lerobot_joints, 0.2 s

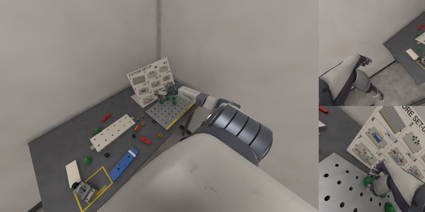R joints 4 55 -11 81 59 -40 -3, 526 -503 55, 4 2 -100, 100 1 4, 17, tips 16 30 124, 24 62 126, 6 62 125, -10 42 56, -22 42 51. L joints -33 71 82 117 89 -103 9, 332 511 484, 0 0 -100, -100 0 0, 96, tips 15 12 123, 21 -106 124, 4 -106 125, -13 -107 122, -28 -104 102. Torso joints 874. Base. Head -45 50. Camera 105 -54 721, 45 -45 -77, -71 -71 0
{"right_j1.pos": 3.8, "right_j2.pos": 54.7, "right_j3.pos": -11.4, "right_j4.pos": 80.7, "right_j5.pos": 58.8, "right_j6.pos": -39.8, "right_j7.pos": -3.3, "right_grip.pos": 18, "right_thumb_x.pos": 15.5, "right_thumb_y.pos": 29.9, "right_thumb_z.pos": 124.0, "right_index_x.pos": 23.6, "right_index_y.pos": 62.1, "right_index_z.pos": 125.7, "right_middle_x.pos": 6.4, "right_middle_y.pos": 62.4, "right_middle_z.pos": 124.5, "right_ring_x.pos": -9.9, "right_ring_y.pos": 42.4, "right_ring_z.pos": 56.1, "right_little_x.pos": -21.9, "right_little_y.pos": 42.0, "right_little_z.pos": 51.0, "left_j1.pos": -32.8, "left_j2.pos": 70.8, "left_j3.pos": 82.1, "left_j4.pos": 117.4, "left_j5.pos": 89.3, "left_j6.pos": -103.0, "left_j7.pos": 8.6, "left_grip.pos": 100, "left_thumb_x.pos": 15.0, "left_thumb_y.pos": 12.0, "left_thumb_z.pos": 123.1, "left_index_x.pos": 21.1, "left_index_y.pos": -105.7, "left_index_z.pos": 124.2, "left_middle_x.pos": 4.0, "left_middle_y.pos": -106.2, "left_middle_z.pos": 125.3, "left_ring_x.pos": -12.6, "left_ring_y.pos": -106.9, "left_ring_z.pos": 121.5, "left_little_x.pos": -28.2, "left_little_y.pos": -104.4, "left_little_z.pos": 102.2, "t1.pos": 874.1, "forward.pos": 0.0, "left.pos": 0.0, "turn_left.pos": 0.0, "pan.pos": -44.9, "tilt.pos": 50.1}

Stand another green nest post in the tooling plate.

{"right_j1.pos": 3.9, "right_j2.pos": 54.3, "right_j3.pos": -11.7, "right_j4.pos": 80.1, "right_j5.pos": 58.8, "right_j6.pos": -39.4, "right_j7.pos": -3.8, "right_grip.pos": 3, "right_thumb_x.pos": 16.0, "right_thumb_y.pos": 39.0, "right_thumb_z.pos": 121.5, "right_index_x.pos": 22.6, "right_index_y.pos": 56.2, "right_index_z.pos": 124.0, "right_middle_x.pos": 6.2, "right_middle_y.pos": 59.3, "right_middle_z.pos": 123.3, "right_ring_x.pos": -10.4, "right_ring_y.pos": 41.9, "right_ring_z.pos": 56.7, "right_little_x.pos": -21.4, "right_little_y.pos": 41.6, "right_little_z.pos": 51.3, "left_j1.pos": -32.8, "left_j2.pos": 70.8, "left_j3.pos": 82.1, "left_j4.pos": 117.4, "left_j5.pos": 89.3, "left_j6.pos": -103.0, "left_j7.pos": 8.6, "left_grip.pos": 100, "left_thumb_x.pos": 15.0, "left_thumb_y.pos": 12.0, "left_thumb_z.pos": 123.1, "left_index_x.pos": 21.1, "left_index_y.pos": -105.6, "left_index_z.pos": 124.2, "left_middle_x.pos": 4.0, "left_middle_y.pos": -106.2, "left_middle_z.pos": 125.3, "left_ring_x.pos": -12.6, "left_ring_y.pos": -106.9, "left_ring_z.pos": 121.5, "left_little_x.pos": -28.2, "left_little_y.pos": -104.4, "left_little_z.pos": 102.2, "t1.pos": 874.2, "forward.pos": 0.0, "left.pos": 0.0, "turn_left.pos": 0.0, "pan.pos": -44.8, "tilt.pos": 50.1}
